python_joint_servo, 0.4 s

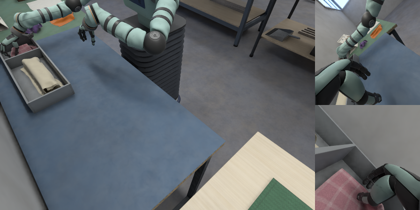R joints 58 24 -9 43 36 -49 19, 744 -286 28, 24 0 -97, 97 -1 24, 20, tips 13 23 105, 18 56 105, 3 56 105. L joints 62 52 -51 119 98 -70 19, 416 39 136, 2 -9 -100, -26 96 -9, 46, tips 13 -10 105, 18 -68 105, 4 -69 106. Torso joints 259. Base. Camera 737 949 679, -43 -50 -75, -76 65 0
right.servo_j([1.020, 0.415, -0.153, 0.744, 0.631, -0.860, 0.338])
right.gripper.move(0.020)
right.move_thumb(0.013, 0.023, 0.105)
right.move_index(0.018, 0.056, 0.105)
right.move_middle(0.003, 0.056, 0.105)
left.servo_j([1.087, 0.905, -0.883, 2.083, 1.708, -1.220, 0.325])
left.gripper.move(0.046)
left.move_thumb(0.013, -0.010, 0.105)
left.move_index(0.018, -0.068, 0.105)
left.move_middle(0.004, -0.069, 0.106)
torso.move(0.259)
base.move(0.000, 0.000, 0.000)

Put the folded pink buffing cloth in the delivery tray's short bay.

right.servo_j([1.007, 0.435, -0.126, 0.877, 0.652, -1.003, 0.404])
right.gripper.move(0.021)
right.move_thumb(0.013, 0.022, 0.105)
right.move_index(0.018, 0.056, 0.106)
left.gripper.move(0.045)
left.move_index(0.018, -0.069, 0.105)
left.move_middle(0.004, -0.068, 0.106)
